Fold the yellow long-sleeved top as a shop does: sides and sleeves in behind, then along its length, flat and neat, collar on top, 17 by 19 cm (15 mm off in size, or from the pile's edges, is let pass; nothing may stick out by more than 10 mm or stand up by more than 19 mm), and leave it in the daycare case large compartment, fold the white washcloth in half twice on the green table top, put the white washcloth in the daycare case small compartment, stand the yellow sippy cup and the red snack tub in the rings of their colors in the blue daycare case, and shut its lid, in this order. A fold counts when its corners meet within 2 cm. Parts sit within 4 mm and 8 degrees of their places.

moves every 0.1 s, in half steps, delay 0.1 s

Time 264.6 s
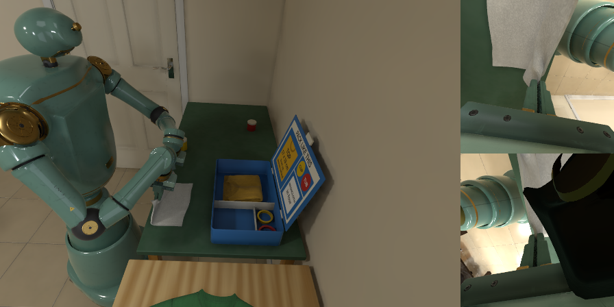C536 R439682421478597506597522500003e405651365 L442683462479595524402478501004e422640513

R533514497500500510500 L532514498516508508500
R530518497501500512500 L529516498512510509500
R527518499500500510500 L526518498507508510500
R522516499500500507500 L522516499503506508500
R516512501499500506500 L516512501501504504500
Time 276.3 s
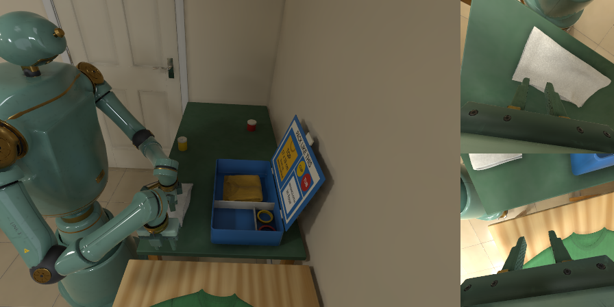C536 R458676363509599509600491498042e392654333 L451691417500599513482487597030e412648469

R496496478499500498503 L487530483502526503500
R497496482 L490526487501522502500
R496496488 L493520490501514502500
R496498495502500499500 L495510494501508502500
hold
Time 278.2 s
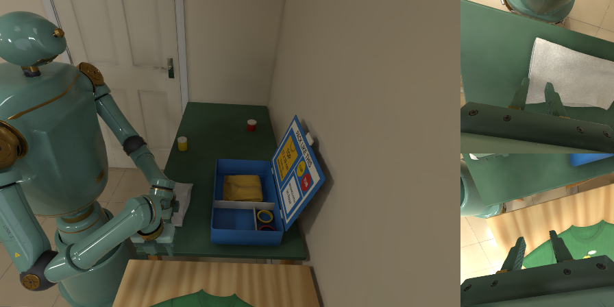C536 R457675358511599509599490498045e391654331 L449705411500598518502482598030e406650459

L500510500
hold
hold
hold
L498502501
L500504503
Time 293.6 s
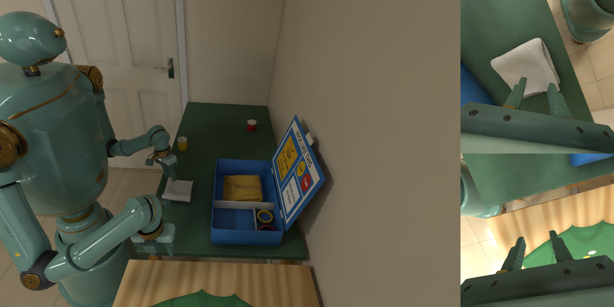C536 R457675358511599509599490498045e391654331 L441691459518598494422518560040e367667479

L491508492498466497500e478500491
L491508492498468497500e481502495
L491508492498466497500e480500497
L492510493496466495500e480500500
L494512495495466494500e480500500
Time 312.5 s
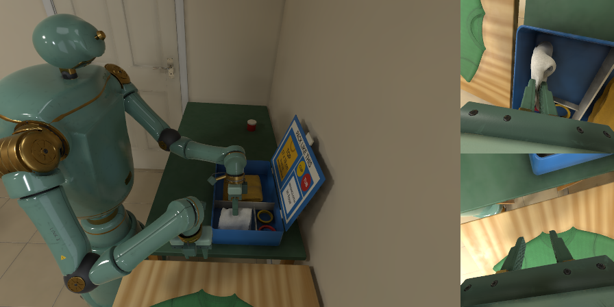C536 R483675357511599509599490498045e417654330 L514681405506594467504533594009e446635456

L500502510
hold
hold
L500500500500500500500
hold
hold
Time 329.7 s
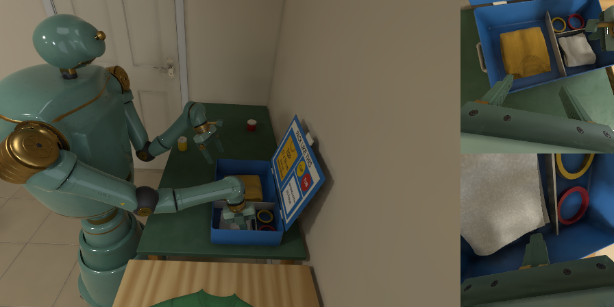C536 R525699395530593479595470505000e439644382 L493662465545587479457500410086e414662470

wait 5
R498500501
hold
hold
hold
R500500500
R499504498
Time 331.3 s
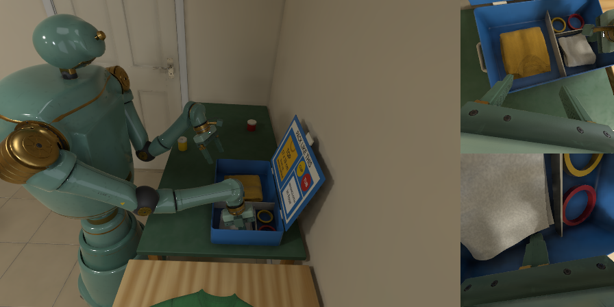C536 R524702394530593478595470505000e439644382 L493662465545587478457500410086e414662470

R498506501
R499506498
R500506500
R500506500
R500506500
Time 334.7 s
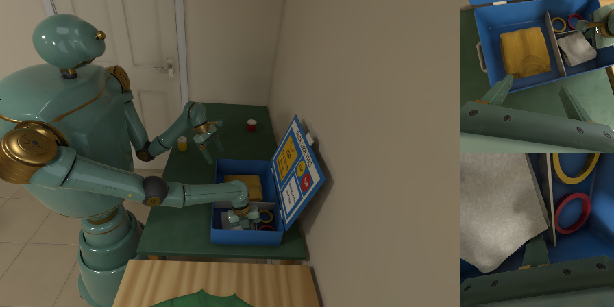C536 R530704396530593478595470506000e448633384 L493662465545587479457500410086e414662470

R507500502
R505498504
hold
hold
hold
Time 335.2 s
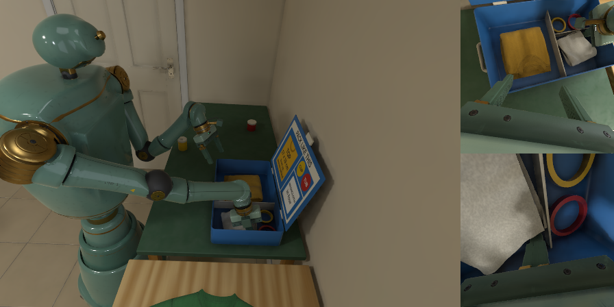C536 R532704396530593478595470506000e450630385 L493662465545587479457500410086e414662470

R500492497
R499484496
R496474498
R494466502503502500500
R490464510507502502500
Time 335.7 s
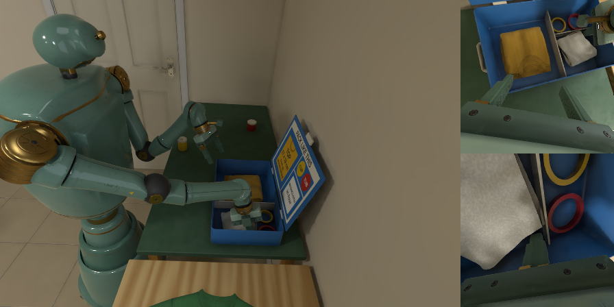C536 R531700396530593479595470506000e447635384 L493662465545587478457500410086e414662470

R488466517512502503500
R484476525514500505500
R485482529514498505500
R484492532511494504500
R486498534510492503500
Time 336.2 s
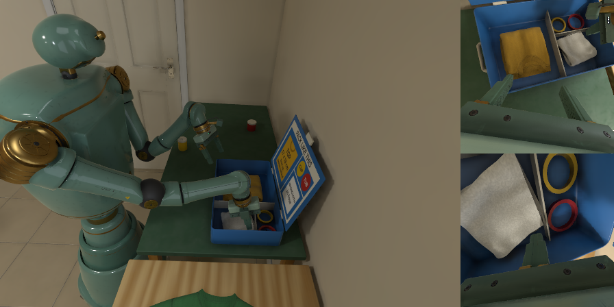C536 R528693402527596489596473502000e444639385 L493662465545587478457500410086e414662470

R485502537510490503500
R485502537511488504500
R487504535510490503500
R488506534510490503500e497502502
R491506527507492502500
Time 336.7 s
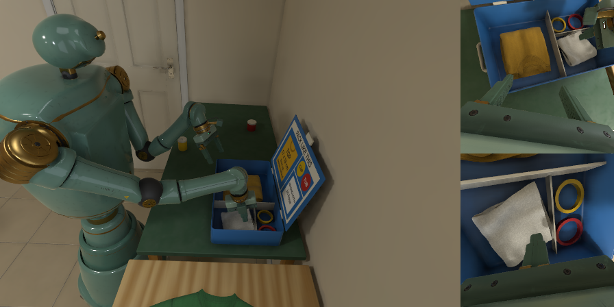C536 R524694411525597499596475509000e442640387 L493662465545587479457500410086e414662470

R493504518504494502500
R497500510503498500500
hold
hold
hold
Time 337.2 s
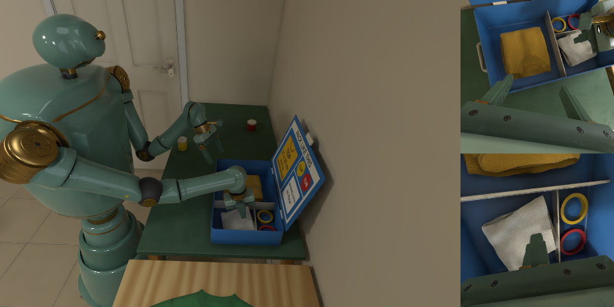C536 R523695414524597503596476511000e442640387 L493662465545587479457500410086e414662470

R500502500
R506504501503498498500
R508506501505496496500
R509506498504496495500
R507508500504496495500
R507508500505494496500
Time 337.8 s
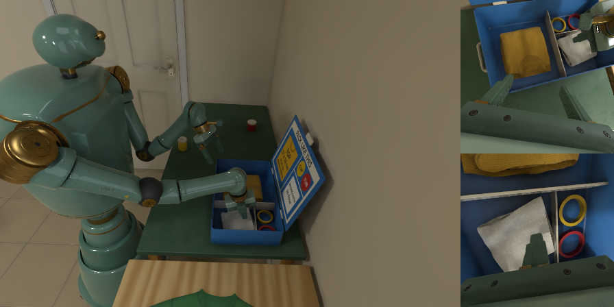C536 R525696414527596506595473513000e442640387 L493662465545587479457500410086e414662470

R506508501505494496500
R506508501504496495500
R503508500504496495500
R500508500
R500510500
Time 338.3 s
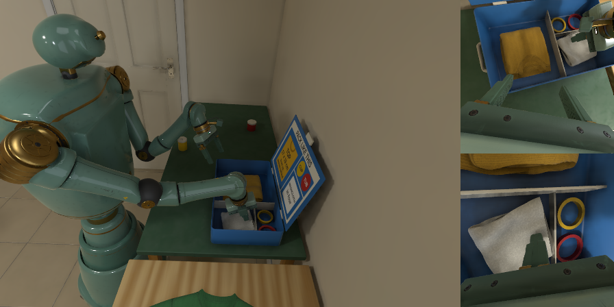C536 R526699415530595511594469516000e441641386 L493662465545587478457500410086e414662470

R500510500
R500510500
R498510501
R498512501
R499512498
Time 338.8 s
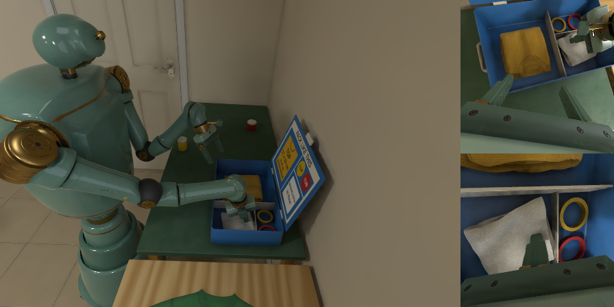C536 R527702415530595511594469516000e442640387 L493662465545587479457500410086e414662470

R500498500
hold
hold
hold
hold
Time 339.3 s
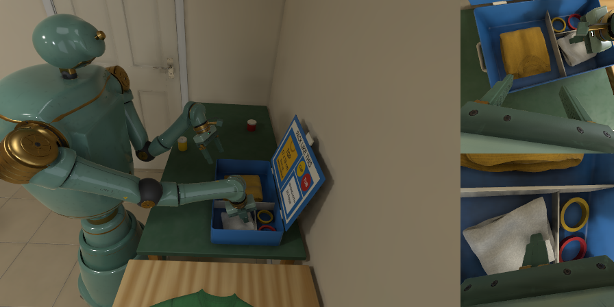C536 R527702415530595511594469516000e442640387 L493662465545587478457500410086e414662470

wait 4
R500500497500504500500
R505500494500508500500
R505500491500510500500
R507500490500512500500
R507500490500512500500
R507500492500512500500
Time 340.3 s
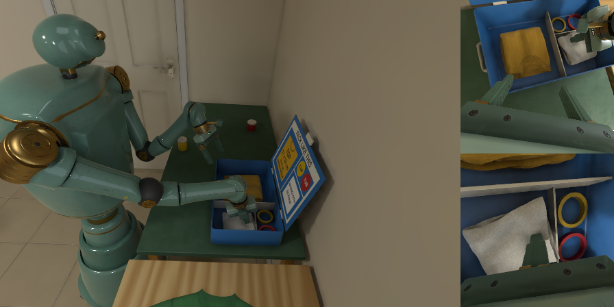C536 R528702413530595509595469509000e443639387 L493662465545587479457500410086e414662470

R505500491500512500500
R505500491500510500500
R504500489500510500500
R504498489500510500500
R504500489500510500500
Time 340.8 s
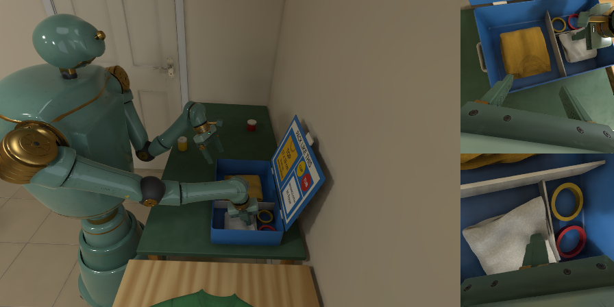C536 R529702410531595506595469500000e444638386 L493662465545587479457500410086e414662470

R504500489498510501500
R504500489498510501500
R504500489500510500500
R504500489500510500500
R503498488500512500500
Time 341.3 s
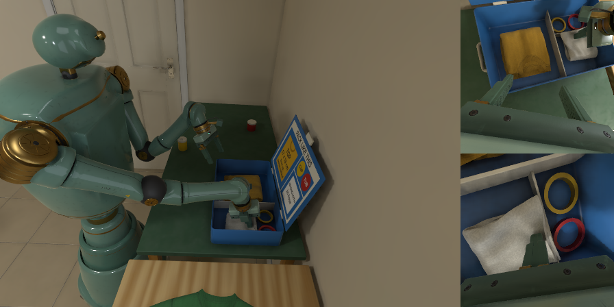C536 R531702408531595503595470490000e445636386 L493662465545587478457500410086e414662470

hold
hold
hold
hold
R497500500
R496502498
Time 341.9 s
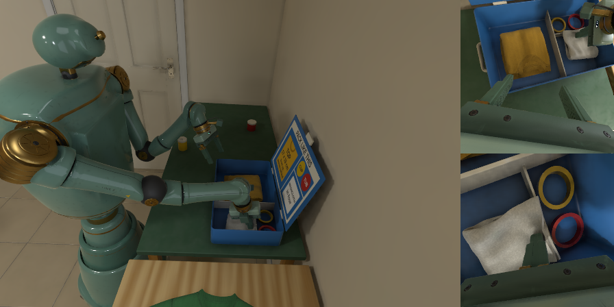C536 R531701407531595502594470487000e445636386 L493662465545587478457500410086e414662470

R494502499
R494500499
R494502499
R494502499
hold
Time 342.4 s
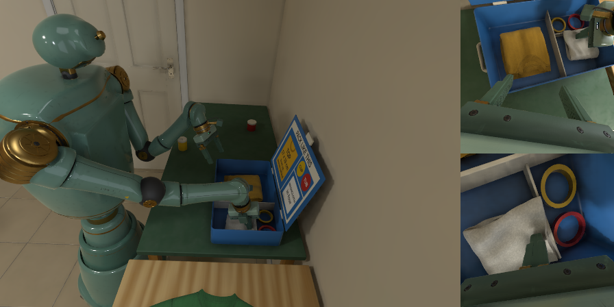C536 R530702406531595502594470487000e444638386 L493662465545587478457500410086e414662470

hold
hold
R499490498
R497476500500500500510
R493462500497498500507
R488452501497494500510
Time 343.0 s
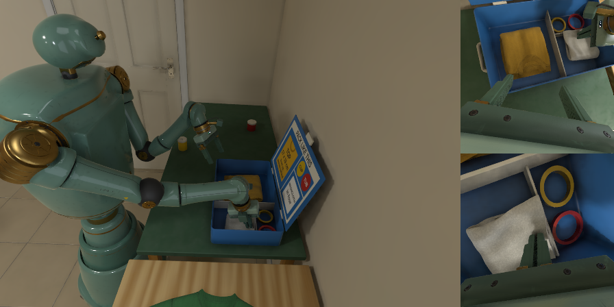C536 R529698406531595501594469487004e442640386 L493662465545587478457500410086e414662470

R484446502496492501500
R481446502493490500509
R477450503493490500500e488516491
R472454504494492499508e489518483
R468456502497504500500e489516483
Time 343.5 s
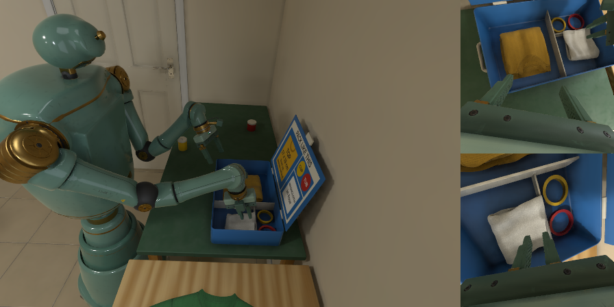C536 R524684407532595499595468496029e438645385 L493662465545587478457500410086e414662470

R466460501498514501507e492514486
R461464502500520503500e491514489
R458468502500522503507e488514491
R457470500500522500500
R459474499500518500500
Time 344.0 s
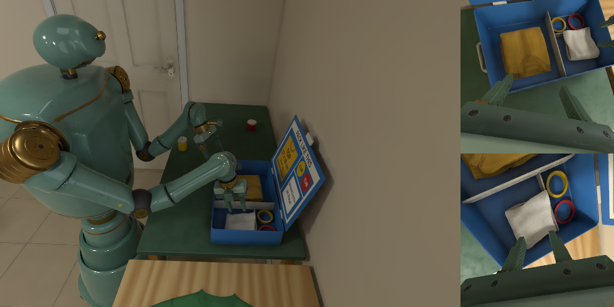C536 R513675407531595494593468481043e434649382 L493662465545587478457500410086e414662470

R467482500498514501500
R477488500498510501500
hold
R496498501500502500503
hold
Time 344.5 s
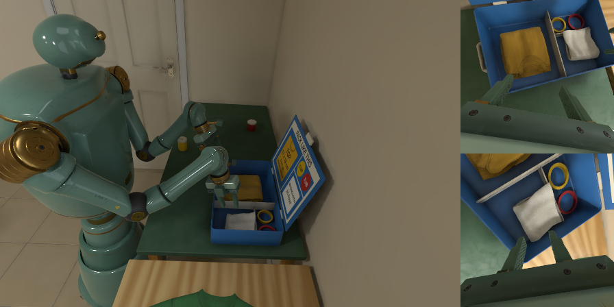C536 R508673407530595492591468474045e433650381 L493662465545587478457500410086e414662470

hold
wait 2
R500500497504506502500
R505500496507512502500
R509500495512522503500
R512502496516526501500e508494497
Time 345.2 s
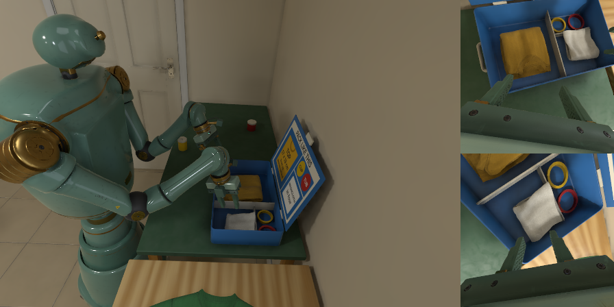C536 R509673407529596493590471468046e433650383 L493662465545587479457500410086e414662470

R514504495518530501500e510496487
R515506493518530501503e512496486
R516506495518530501500e507494500
R516508495518530501500e503494508
R516508498518530501500e504494505
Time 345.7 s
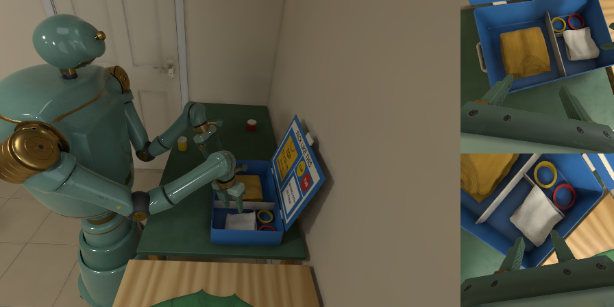C536 R513674406526596501578480441049e435648381 L493661465545587479457500410086e414662470

R518510497518530501500e507496500
R519510495518530501500e505496504
R520512497518530501500e503494510
R520510500518530501500
R519510498517530502500
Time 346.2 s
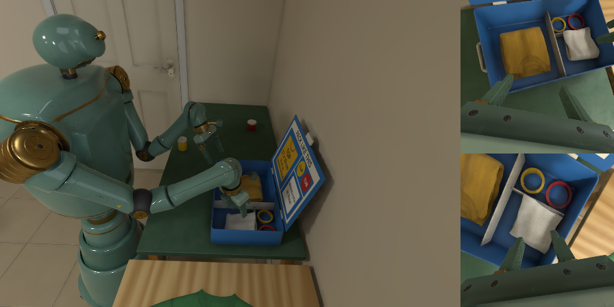C536 R518678405526596511559493419049e436646383 L493661465545587479457500410086e414662470

R520512497513530500500e506494505
R524514495506532498500e509494498
R526518495502534499500e511490504
R528520496500536500500e513484513
R527522499499536498500e513480517
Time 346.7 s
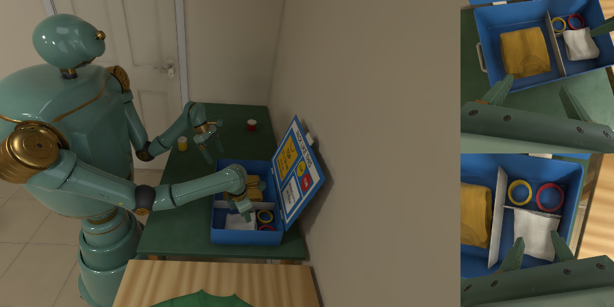C536 R525682404529595510533500406049e439643385 L493662465545587479457500410086e414662470

R527524499499536498500
R524528499499534498500
R523532500500534500500
R520534500500526500500
R517534499499514498500
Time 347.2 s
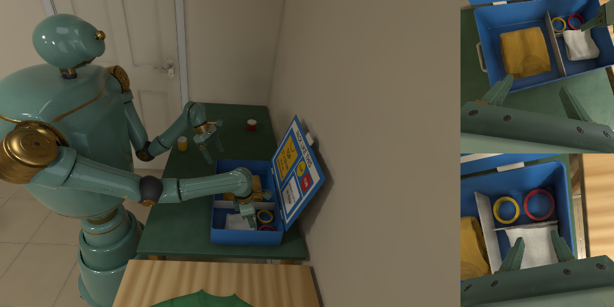C536 R532689404530595501502500400049e444636388 L493662465545587479457500410086e414662470

R512528499499506498500
R507520500
R503512500
hold
hold
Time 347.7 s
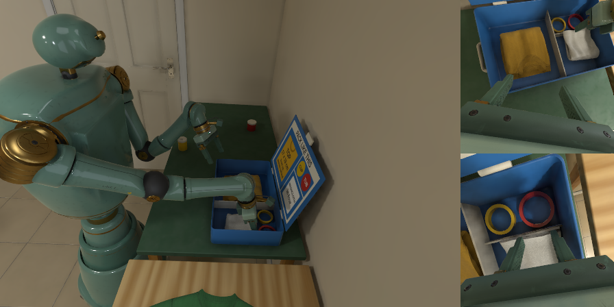C536 R534695404531595499498500400049e447633387 L493662465545587479457500410086e414662470

hold
R500500500
R500504500
R499508498
R497510500
R497510500
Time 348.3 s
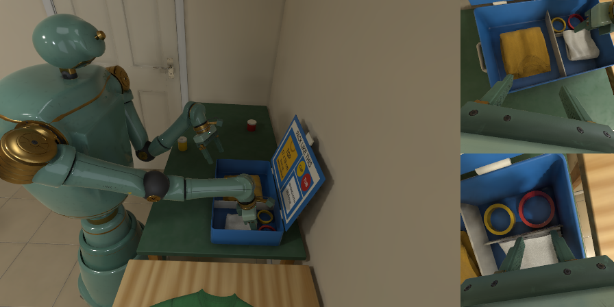C536 R534696404531595499498500400049e447633387 L493662465545587478457500410086e414662470

R496508501
R494508499
R494508499
R494510499
R496508501
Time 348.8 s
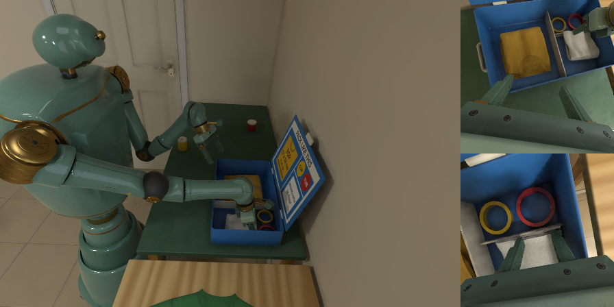C536 R533699404531595499498500400049e447634387 L493662465545587479457500410086e414662470

R496508501
R497508500
R497508500
hold
hold
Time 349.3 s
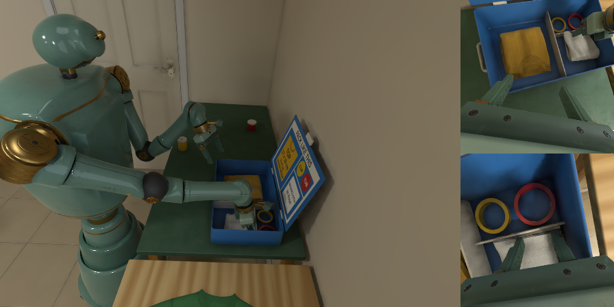C536 R532701404531595499498500400049e446634387 L493662465545587479457500410086e414662470

hold
R497488500
R496474501500498500503
R490458503500494500500
R485446504500488500500e477526503
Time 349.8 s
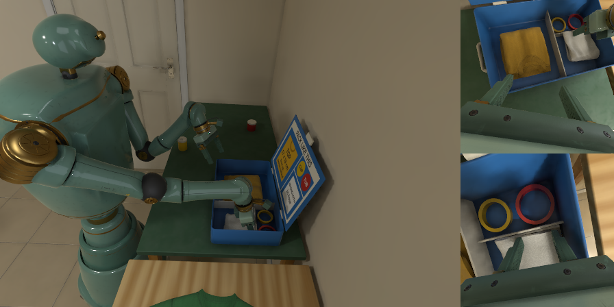C536 R531696404531595500500500400052e444637388 L493662465545587478457500410086e414662470

R478442504500484500500e474528499
R474444505500480500503e476526498
R468446507500478500500e480526490
R466452508500478500503e485526477
R463458508500472500500e485526474
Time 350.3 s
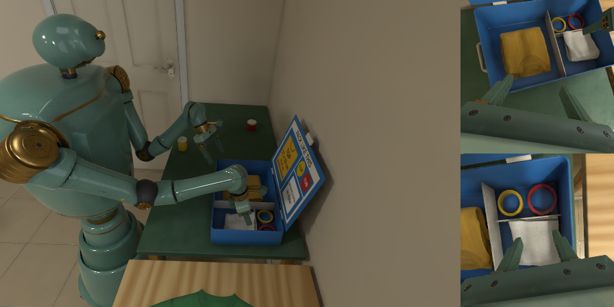C536 R524682405532595505517500401058e437644386 L493662465545587478457500410086e414662470

R462466506500468500504e483524475
R458470504502464499500
R455470504502464499500
R455476504502466499500
R461482502500472500503
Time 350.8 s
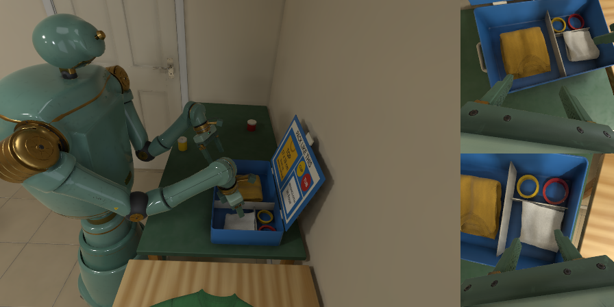C536 R513674407530594515546500411062e432651380 L493662465545587478457500410086e414662470

R468488502500478500500
R476494501500484500500
R487496500
R496498498501496502500
hold
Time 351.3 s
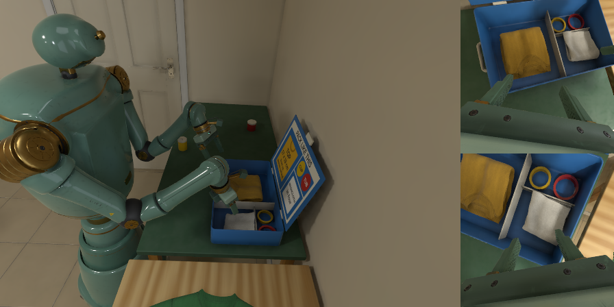C536 R508672407529594519556500417065e430653376 L493662465545587478457500410086e414662470

R500500500500500500500
hold
Le502504519
Le502506539
Le503504540
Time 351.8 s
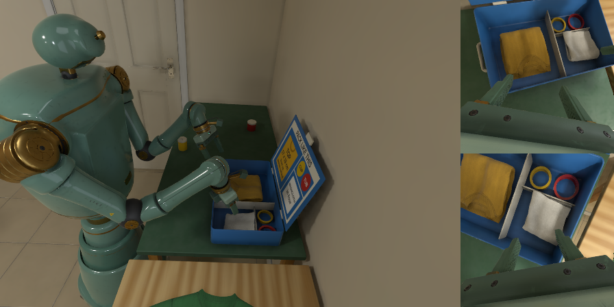C536 R508673407528594519556500417065e430653376 L493662465545587479457500410086e414663474

hold
hold
hold
B500501500
B499504499
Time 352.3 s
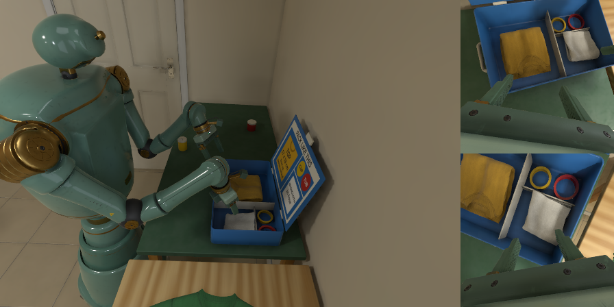C536 R508673407528594519556500417065e430653377 L493661465545587479457500410086e415663476

B498508498
B497513496
B497518495
B496523494
B495527493
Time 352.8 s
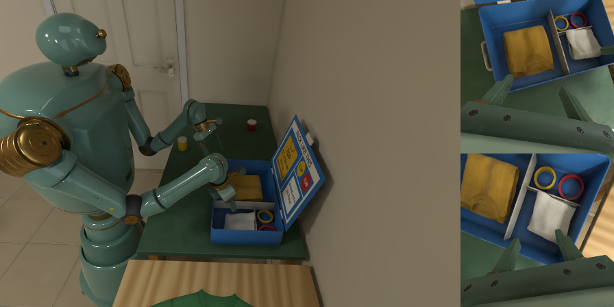C536 R507673413529594519555500416065e428653383 L492661471545587478455500411086e414663483

B494531492
B493535491
B492539490
B491542489
B491546489
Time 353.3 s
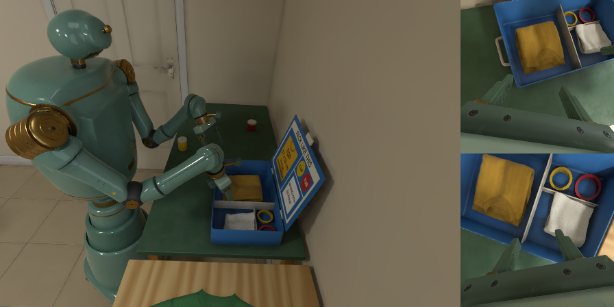C536 R503673427529594518552500415065e424653400 L490661485544587476452500412086e413663501

B491548488
B491550487
B490553486
B489555486
B489556486
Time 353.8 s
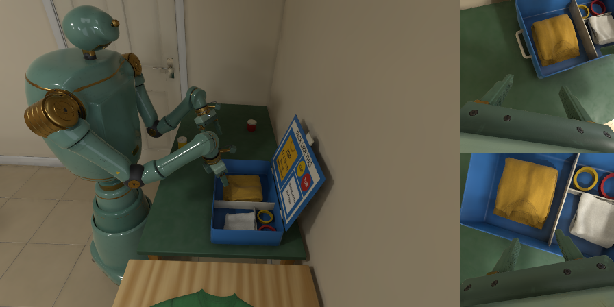C536 R499673448530594516548500412065e418653425 L489661507543587474448500414086e412663526

B489557486
B489558485
B489557485
B489557485
B489557485
